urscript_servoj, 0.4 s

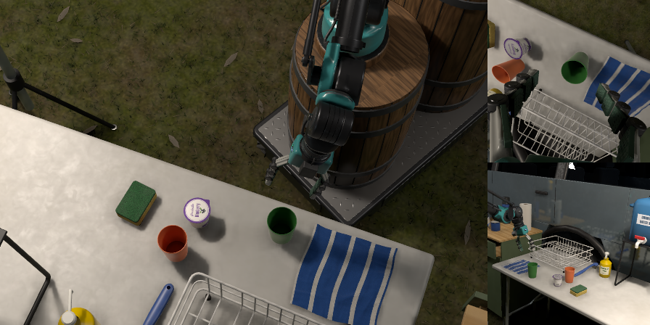R joints -37 5 118 -14 79 1, 680 230 212, 29 -8 -95, -57 79 -24, 91. Camera 1165 700 1891, -24 -32 -92, -76 65 -3
servoj([-0.6370, 0.0951, 2.0634, -0.2491, 1.3838, 0.0133])
rq_move(55)

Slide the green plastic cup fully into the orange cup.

servoj([-0.5468, 0.1433, 2.1980, -0.0696, 1.2662, 0.1208])
